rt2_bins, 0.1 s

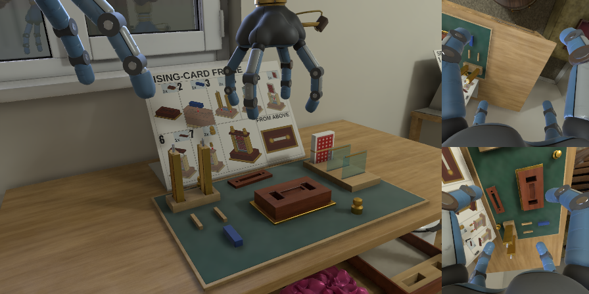R 467 -435 975, 0 0 -100, -11 99 0, 153, tips 0 -89 179, 83 0 179, 0 83 179, -83 0 179. L 501 -2 1067, -2 -9 -100, -56 82 -7, 195, tips 0 110 179, 110 0 179, 0 -110 179, -110 0 179. Base. Camera 141 157 1127, 58 -74 -35, -80 -60 -5

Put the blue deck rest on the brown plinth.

0 125 145 116 129 127 132 78 128 130 128 125 128 128 128 125 128 131 128 128 128 128 128 128 128 128 0 128 128 128 128 128 128 128 128 128 128 128 128 128 128 128
